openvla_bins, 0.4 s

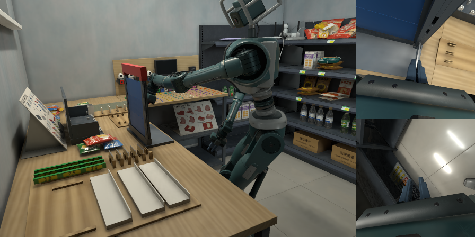R 226 215 1769, -44 74 50, 88 47 8, 17. L -207 -31 1466, -38 92 8, -46 -27 85, 2. Base. Camera 1274, -4 -96 -28

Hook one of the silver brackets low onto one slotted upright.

128 128 128 128 128 128 40 127 128 128 124 128 132 0 128 128 128
